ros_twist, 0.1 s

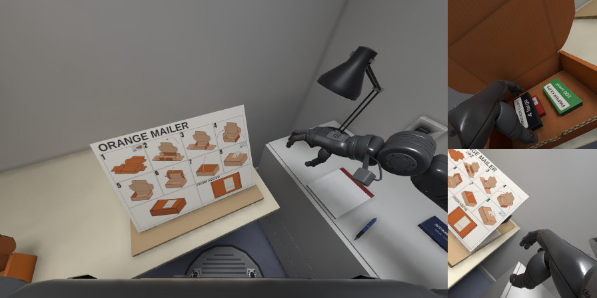R 378 -239 1055, 26 22 -94, 72 60 34, 64, tips 15 7 124, 23 86 125, 6 87 126, -10 41 66, -21 39 60. L -14 665 920, 14 -6 -99, -89 -44 -10, 91, tips 15 6 124, 24 -100 125, 6 -100 125, -10 -40 65, -22 -39 59. Base. Camera 67 0 1446, 64 0 -77, 0 -100 0

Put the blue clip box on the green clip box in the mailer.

right_twist: {linear: {x: 0.000, y: 0.000, z: 0.000}, angular: {x: 0.00, y: 0.00, z: 0.00}}
right_gripper: {position: 0.065}
right_thumb: {thumb_x: 0.000, thumb_y: 0.000, thumb_z: 0.000}
right_index: {index_x: 0.000, index_y: 0.000, index_z: 0.000}
right_middle: {middle_x: 0.000, middle_y: 0.000, middle_z: 0.000}
right_ring: {ring_x: 0.000, ring_y: 0.000, ring_z: 0.000}
right_little: {little_x: 0.000, little_y: 0.000, little_z: 0.000}
left_twist: {linear: {x: 0.000, y: -0.003, z: 0.075}, angular: {x: 0.00, y: 0.00, z: 0.00}}
left_gripper: {position: 0.091}
left_thumb: {thumb_x: 0.000, thumb_y: 0.000, thumb_z: 0.000}
left_index: {index_x: 0.000, index_y: 0.000, index_z: 0.000}
left_middle: {middle_x: 0.000, middle_y: 0.000, middle_z: 0.000}
left_ring: {ring_x: 0.000, ring_y: 0.000, ring_z: 0.000}
left_little: {little_x: 0.000, little_y: 0.000, little_z: 0.000}
cmd_vel: {linear: {x: 0.000, y: 0.000}, angular: {z: 0.00}}
